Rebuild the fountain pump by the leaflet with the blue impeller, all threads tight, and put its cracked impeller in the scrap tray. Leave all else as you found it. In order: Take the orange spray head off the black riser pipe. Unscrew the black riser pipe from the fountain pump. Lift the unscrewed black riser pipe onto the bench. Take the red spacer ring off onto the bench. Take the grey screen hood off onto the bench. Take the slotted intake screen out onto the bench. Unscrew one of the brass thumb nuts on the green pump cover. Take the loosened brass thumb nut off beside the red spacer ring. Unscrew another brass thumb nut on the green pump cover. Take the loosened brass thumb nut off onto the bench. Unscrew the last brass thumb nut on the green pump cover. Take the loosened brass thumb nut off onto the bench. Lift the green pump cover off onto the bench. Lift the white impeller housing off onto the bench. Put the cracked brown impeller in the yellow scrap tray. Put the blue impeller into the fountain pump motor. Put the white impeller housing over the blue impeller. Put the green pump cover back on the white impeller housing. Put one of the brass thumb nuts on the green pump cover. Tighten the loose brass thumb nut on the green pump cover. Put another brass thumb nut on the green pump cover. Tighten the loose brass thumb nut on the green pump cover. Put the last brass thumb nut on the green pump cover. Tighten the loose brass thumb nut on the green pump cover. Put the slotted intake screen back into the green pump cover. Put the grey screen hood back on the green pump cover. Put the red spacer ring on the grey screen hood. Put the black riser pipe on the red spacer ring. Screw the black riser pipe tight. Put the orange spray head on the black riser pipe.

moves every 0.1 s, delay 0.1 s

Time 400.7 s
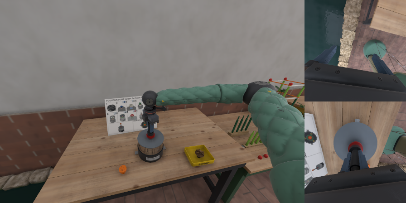C526 R499619386500600500551500414020e623549368 L344582280500600500598500522110e320575166

hold
R501499499500500501513
hold
hold
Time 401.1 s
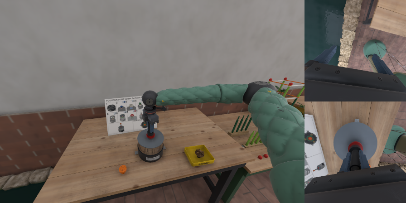C526 R499619386500600500550500414033e623549368 L344582280500600500598500522110e320575166

R501498499
R501498499500496500500
R501499499500477500500
R501499499500457500500
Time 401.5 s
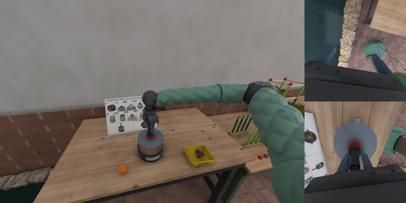C526 R499619386500600500557500418033e623550367 L344582280500600500598500522110e320575167

R501499499500448500500e496502502
R501499500500445500500
R501498499500447500500
R502498499500446500500e497504502
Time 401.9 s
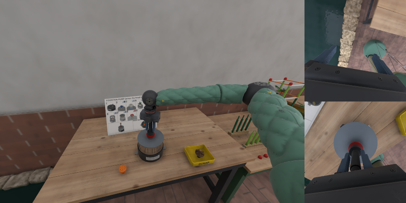C526 R499618386500600500598500481033e623550368 L344582280500600500598500522110e320575167

R502499499500445501500
R501499499500446501500e496504502
R501499499500447500500
R501499500500445500500e497501502
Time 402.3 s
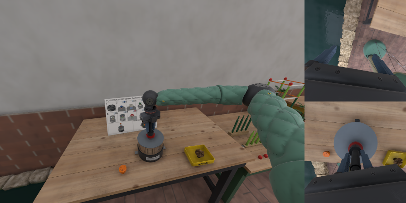C526 R499618386500600500580500560033e624552367 L344582280500600500598500522110e320575167

R501499499500447500500
R501498499500446500500
R501499499500447501500e496504502
R502499499500446501500
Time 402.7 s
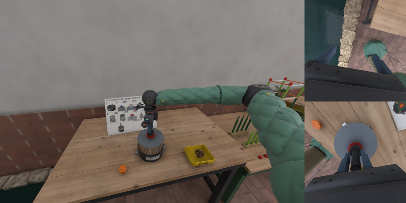C526 R499618386500600499510501600033e624553368 L344582280500600500598500522110e320575167

R502498499500447500500
R501499499500445500500e497502502
R501499500500445500500
R501498500500446500500
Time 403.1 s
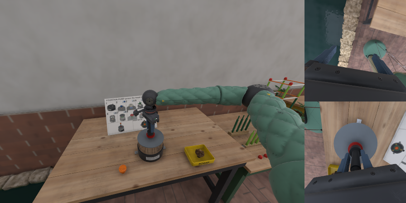C526 R499618385500600499434501575033e624553368 L344581280500600500598500522110e319575167

R501498499500446500500e498502502
R502499499500447500500
R501499499500446500500
R501500499500446500500e498505502
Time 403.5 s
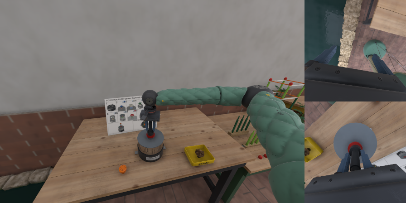C526 R499618386501600500401501512033e624554368 L344581280500600500598500522110e320575167

R501499500500446500500
R501499500500450500500e496500502
R501499499500468500500
R501498499500490500500
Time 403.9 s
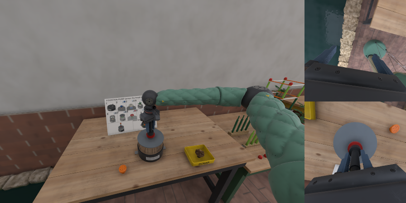C526 R499618386501600500426501433033e624555368 L344581280500600500598500522110e320575167

hold
R501499499500500500467
hold
hold
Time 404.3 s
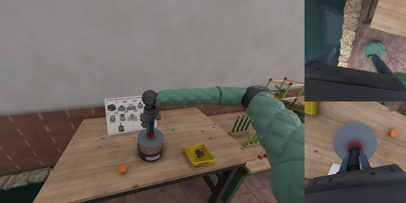C526 R499618386501600500429501430022e623555368 L344581280500600500598500522110e320575167

hold
R501499498500504500500
R501499498500523500500
R501499498500544500500
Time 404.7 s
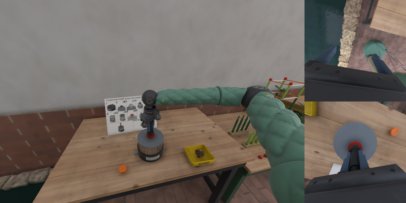C526 R499618386501600500424500435021e624555368 L344581280500600500598500522110e320575167

R501499498500553500500e496500502
R501499498500555500500
R501499498500555500500
R501499498500555500500e496500502
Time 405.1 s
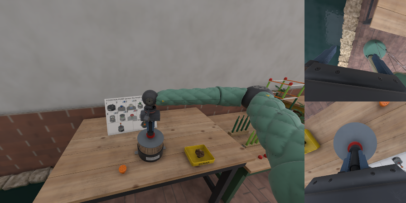C526 R499618386500600500400500508021e624555368 L344582280500600500598500522110e320575166

R501499498500554500500
R501499498500555500500e495498502
R501499498500555500500
R501499498500554500500e495499502
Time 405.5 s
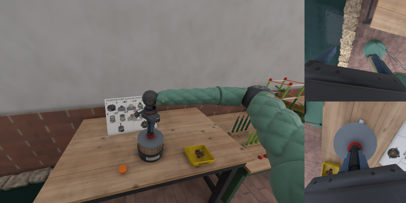C526 R499618386500600499438500578021e624554368 L344582280500600500598500522110e320575166

R501499499500555500500
R501499499500554500500e495499502
R501499499500556500500
R501499499500554500500e495498502
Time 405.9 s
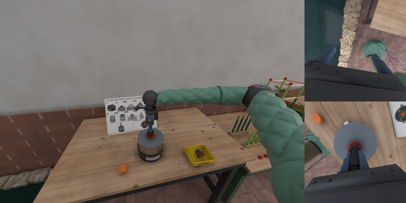C526 R499618386500600500517500599021e624553368 L344582280500600500598500522110e320575167

R501499499500553500500
R501499499500554500500
R501499499500554500500e496498502
R501499499500554500500
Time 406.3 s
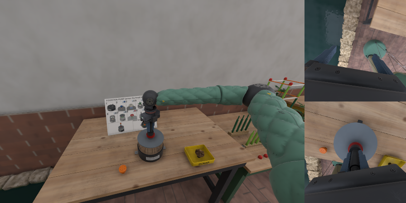C526 R499618386500600500584500555021e624552367 L344582280500600500598500522110e320575167

R501499499500554500500
R501499499500553500500e496498502
R501499499500554500500
R501499499500555500500e496498502
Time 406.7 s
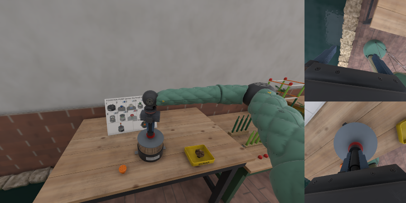C526 R499618386500600500599500487021e624551367 L344582280500600500598500522110e320575167

R501499499500554500500
R501499499500550500500e496498502
R501499499500531500500
R501499499500511500500
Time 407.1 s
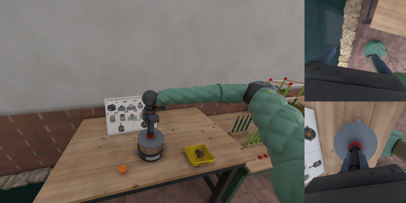C526 R499618386500600500554500416021e623549367 L344581280500600500598500522110e319575167

hold
hold
R501499499500500500512
hold
hold
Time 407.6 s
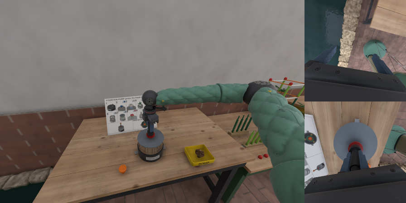C526 R499618386500600500550500414021e623549367 L344581280500600500598500522110e319575167

hold
R501499499500496500500
R501499499500477500500
R501499499500456501500e499503501
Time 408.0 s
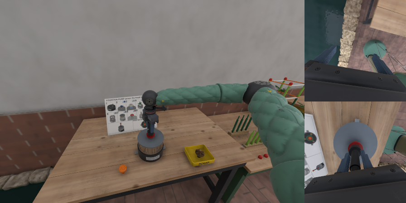C526 R499618386501600500551500414033e623549368 L344581280500600500598500522110e320575167

R502499499500448501500
R502498499500446500500
R501499499500446500500e495504503
R501499500500447500500
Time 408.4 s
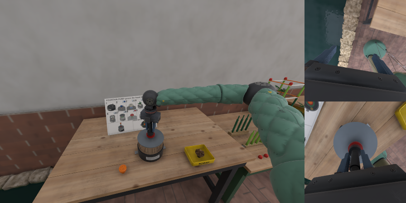C526 R499618386500600500596500472033e624551367 L344581280500600500598500522110e319575167

R501498499500447500500
R501499499500446500500e497503502
R501499499500446501500
R501499499500446501500
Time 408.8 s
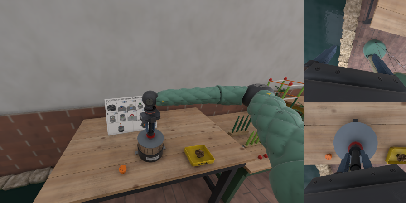C526 R499619385500600500591500542033e624552368 L344582280500600500598500522110e320575167

R502499499500446500500e497503502
R502499500501447500500
R501498500500447500500
R501499499500446500500e497502502
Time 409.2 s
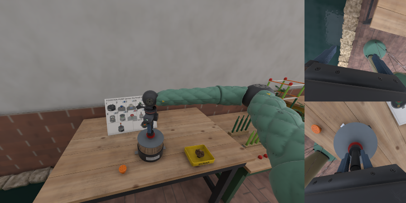C526 R499619386500600500521500598033e624553368 L344582280500600500598500522110e320575167

R501499499500446501500
R501498499500446500500
R501498499500447500500e497501502
R501499499500446500500
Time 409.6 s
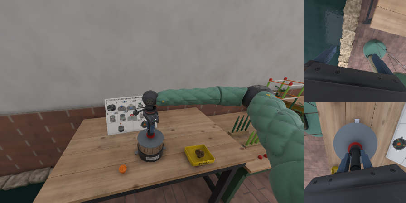C526 R499618386500600500442500582033e624554368 L344582280500600500598500522110e320575167

R501499500500445500500
R501499500500445500500e498503502
R502499499500447500500
R502499499500446500500
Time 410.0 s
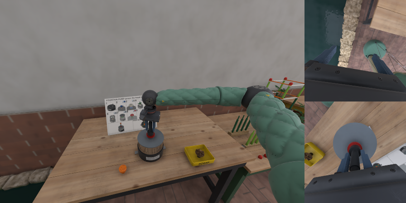C526 R499618386500600500401500513033e624554368 L344581280500600500598500522110e320575167

R501499499500446500500e497503502
R501499499500450500500
R501499499500470500500
R501499499500490500500
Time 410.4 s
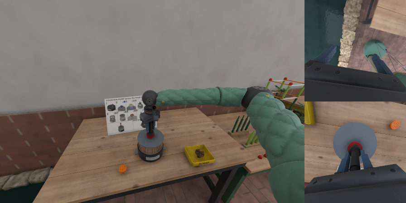C526 R499618386500600500422500437033e624555368 L344581280500600500598500522110e320575167

hold
R501498499500500500467
hold
hold
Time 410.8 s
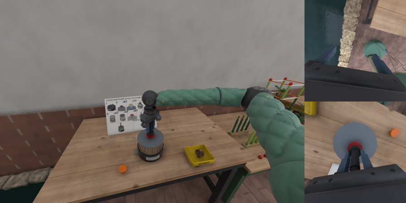C526 R499618386501600500429500430033e624556368 L344581280500600500598500522110e320575167

hold
R501499499500504500500
R501499499500523500500e496500502
R501499499500543500500
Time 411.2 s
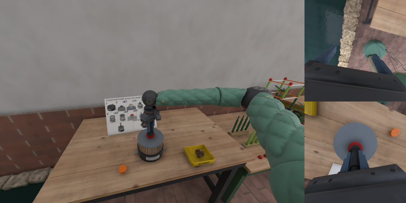C526 R499618386501600500428500431021e624556368 L344581280500600500598500522110e319575167

R501499499500552500500e495497502
R501499499500555500500
R501499499500553500500
R501499499500554500500
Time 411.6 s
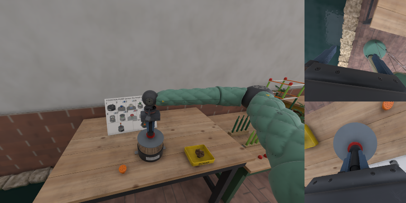C526 R499618386500600499400500498021e624554368 L344581280500600500598500522110e319575167

R501499499500554500500e495497502
R501499499500554500500
R501499499500554500500
R501499499500554500500e495499502
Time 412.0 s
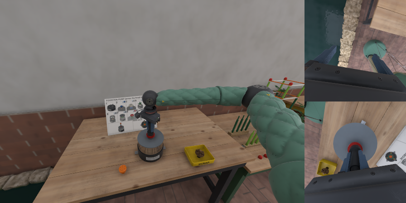C526 R499619386500600499431500572021e624554368 L344582280500600500598500522110e320575167

R501499499500554500500
R501499499500553500500
R501499499500554500500e496499502
R501499499500553500500
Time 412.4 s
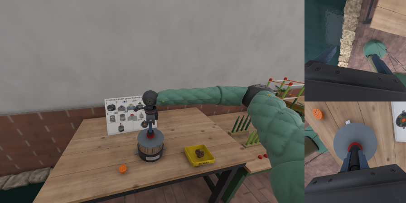C526 R499619386500600500507500600021e624553368 L344581280500600500598500522110e320575167

R501499498500554500500
R501499498500554500500e495497502
R501499498500554500500
R501499498500555500500
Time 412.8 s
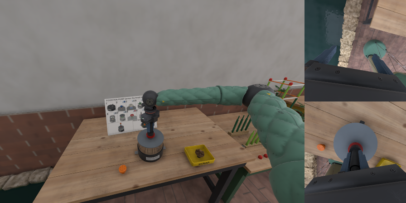C526 R499619386500600500577500564021e624552367 L344582280500600500598500522110e319575166

R501499498500556500500e497500502
R501499499500556501500
R501499499500556500500e497499502
R501499499499555500500
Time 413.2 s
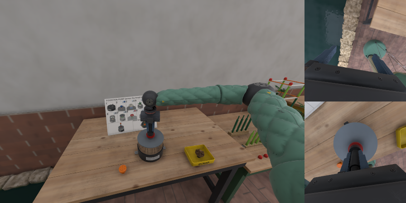C526 R499619386500600501599500487022e624551367 L344582280500600500598500522110e320575167

R501499498500555501500e495499502
R501499498500551501500
R501499499500532500500
R502499500500512501500
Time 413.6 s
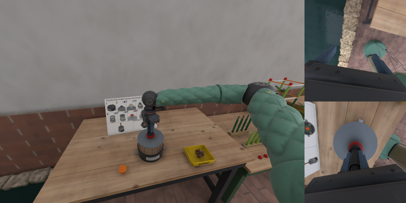C526 R499619385500600500560500420022e623551368 L344582280500600500598500522110e320575166

hold
hold
R502499500500502500519
hold
hold
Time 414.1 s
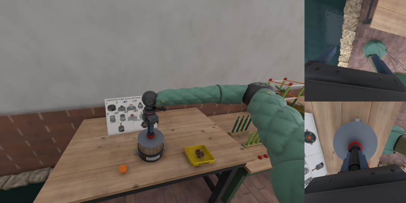C526 R499619386501600500552500414021e623551368 L344582280500600500598500522110e320575167

hold
hold
R501499499
R501491499
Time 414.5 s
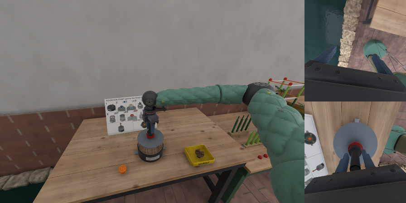C526 R499619386500600500551500414040e623551368 L344582280500600500598500522110e320575167

R501478499e497488500
R501463499e497481499
R501452499e498480498
R498452495e495480499
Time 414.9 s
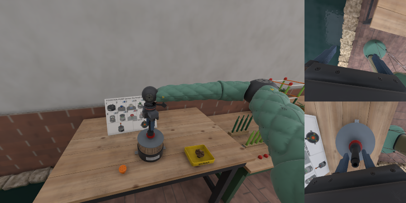C526 R499613386500600500550500414040e623546367 L344582280500600500598500522110e320575166

R491465489500499500500e489484503
R481481481500497500520e480489508
R470497472500495500500
R465512466500494500500
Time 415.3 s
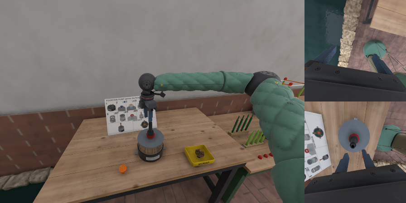C526 R494595381500600501552500415040e620538367 L344582280500600500598500522110e319575167

R464521465500493500500
R468527468500493500500
R470531470500493501500
R473536472499493501500e463517514
